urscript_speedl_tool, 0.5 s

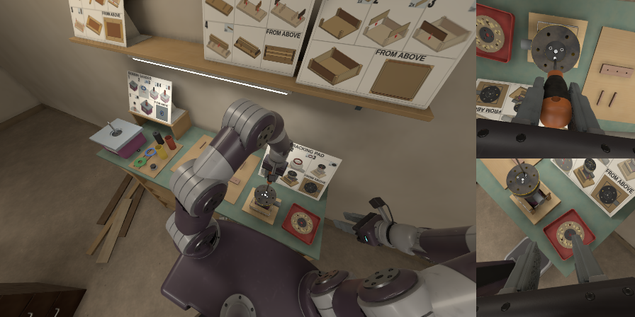R 380 595 171, -29 82 49, 87 1 50, 44. L 154 644 383, 0 100 1, -87 0 50, 33. Base. Camera 975, 0 80 61, 100 0 0

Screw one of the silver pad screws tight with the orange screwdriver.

speedl(in_tool([0.000, 0.000, 0.000, 0.00, 0.00, 0.00]), a=5) # right
rq_move(136) # right
speedl(in_tool([0.002, -0.002, 0.000, 0.01, 0.00, -2.08]), a=5) # left
rq_move(254) # left
set_base([0.000, 0.000, 0.000])
